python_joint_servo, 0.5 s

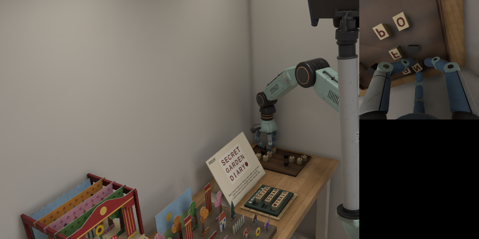R joints -1 56 66 0 51 24, 620 17 28, 0 1 -100, 92 -38 -1, 28, tips 0 -22 146, 19 10 146, -19 11 146. Torso joints 287. Base. Camera -822 1017 943, 86 -33 -39, -40 -91 -10
arm.servo_j([-0.025, 0.977, 1.151, 0.003, 0.893, 0.416])
arm.gripper.move(0.028)
arm.move_thumb(0.000, -0.022, 0.146)
arm.move_index(0.019, 0.010, 0.146)
arm.move_middle(-0.019, 0.011, 0.146)
torso.move(0.287)
base.move(0.000, 0.000, 0.000)

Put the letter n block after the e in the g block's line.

arm.servo_j([-0.024, 0.977, 1.154, 0.003, 0.889, 0.416])
arm.gripper.move(0.018)
arm.move_thumb(0.000, -0.016, 0.146)
arm.move_index(0.015, 0.008, 0.146)
arm.move_middle(-0.016, 0.009, 0.146)
